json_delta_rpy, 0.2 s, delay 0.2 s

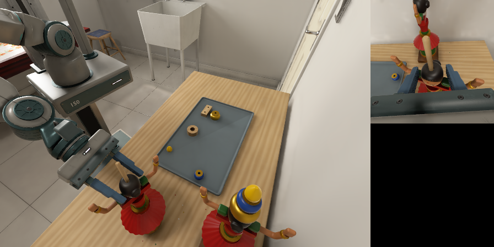R 664 -149 241, 78 24 -58, 29 -96 0, 53. Base. Camera 870 -194 596, -46 52 -72, 76 64 -2

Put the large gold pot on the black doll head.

{"arm": {"position": {"x": -30.0, "y": 17.3, "z": -1.6}}}
